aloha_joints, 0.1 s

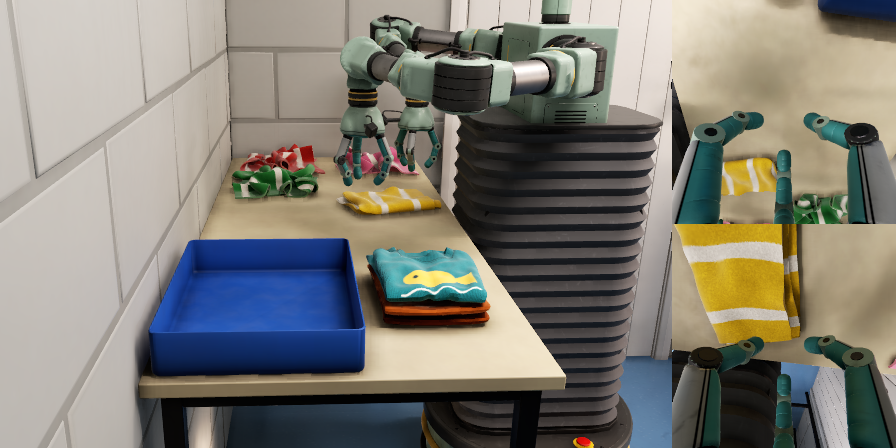R joints 98 35 -109 142 -124 91 11, 308 -139 97, -1 -1 -100, -37 -93 1, 53, tips 0 -34 147, 30 18 147, -30 17 147. L joints 89 43 -86 108 -128 115 64, 477 204 149, 0 0 -100, 80 59 0, 53, tips 0 34 147, 30 -17 147, -30 -17 147. Torso joints 328. Base. Camera 600 1597 506, -5 -95 -31, -100 5 1
[1.554, 0.747, -1.496, 1.884, -2.227, 2.000, 1.112, 0.37, 0.000, 0.034, 0.147, 0.030, -0.017, 0.147, -0.030, -0.017, 0.147, 1.709, 0.609, -1.902, 2.478, -2.169, 1.594, 0.196, 0.37, 0.000, -0.034, 0.147, 0.030, 0.018, 0.147, -0.030, 0.017, 0.147, 0.328, 0.000, 0.000, 0.000]

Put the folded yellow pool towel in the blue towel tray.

[1.563, 0.724, -1.509, 1.896, -2.215, 1.988, 1.036, 0.37, 0.000, 0.034, 0.147, 0.030, -0.018, 0.147, -0.029, -0.016, 0.147, 1.688, 0.587, -1.860, 2.462, -2.165, 1.628, 0.342, 0.37, 0.000, -0.034, 0.147, 0.030, 0.018, 0.147, -0.030, 0.017, 0.147, 0.328, 0.000, 0.000, 0.000]
